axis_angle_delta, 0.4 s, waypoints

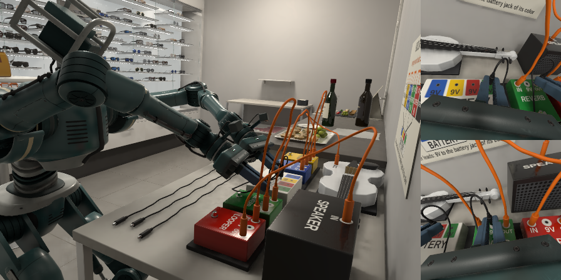R 652 -34 925, 87 -5 -50, -5 -100 1, 9. L 674 97 925, 79 -36 -50, -41 -91 1, 10. Base. Camera 734 -720 1179, -30 93 -22, 95 32 4

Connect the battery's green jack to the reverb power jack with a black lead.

right position: 1.0 0.0 -1.7; rotation: 0.26 -0.57 0.78 0.2; gripper: 0.0
left position: 1.2 -0.5 -1.6; rotation: 0.19 -0.90 0.39 0.1; gripper: 0.0
base: 0.0 0.0 0.0
